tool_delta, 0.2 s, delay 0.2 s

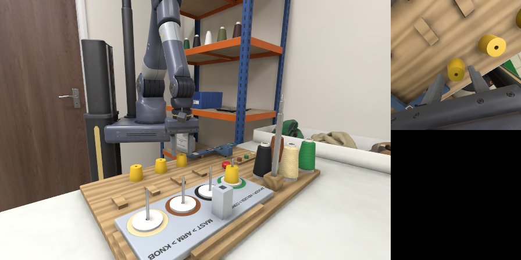R -45 217 642, 0 100 0, -94 0 -35, 50. Base. Camera 284, 0 21 98, 100 -2 0

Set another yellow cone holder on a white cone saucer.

R500500516 B500500500
